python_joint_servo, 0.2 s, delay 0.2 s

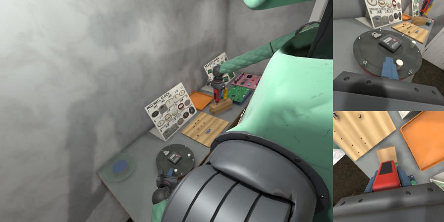R joints 48 86 -75 101 82 -63 -52, 579 -681 162, 0 1 -100, 93 -36 0, 45. L joints -8 33 -38 118 49 -27 146, 494 8 53, 46 -79 -40, -86 -50 0, 0. Torso joints 896. Base. Camera 68 314 888, 61 -52 -60, -72 -67 -16
right.servo_j([0.830, 1.496, -1.315, 1.760, 1.426, -1.095, -0.911])
right.gripper.move(0.045)
left.servo_j([-0.148, 0.574, -0.666, 2.055, 0.860, -0.464, 2.553])
left.gripper.move(0.000)
torso.move(0.896)
base.move(0.000, 0.000, 0.000)

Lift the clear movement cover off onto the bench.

right.servo_j([0.833, 1.499, -1.312, 1.763, 1.429, -1.103, -0.911])
right.gripper.move(0.072)
left.servo_j([-0.151, 0.564, -0.663, 2.046, 0.840, -0.490, 2.564])
